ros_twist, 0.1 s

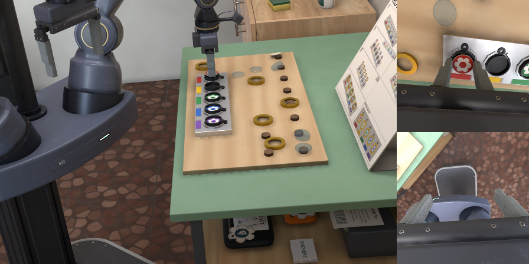R 335 -101 1134, 0 0 -100, 0 -100 0, 110. L 202 471 855, 0 0 -100, 64 -77 0, 36. Camera 1263 -812 1583, -58 65 -49, 78 62 -9

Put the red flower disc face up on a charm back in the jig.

right_twist: {linear: {x: 0.000, y: 0.000, z: 0.000}, angular: {x: 0.00, y: 0.00, z: 0.00}}
right_gripper: {position: 0.110}
left_twist: {linear: {x: -0.002, y: 0.000, z: -0.007}, angular: {x: 0.00, y: 0.00, z: 0.00}}
left_gripper: {position: 0.033}
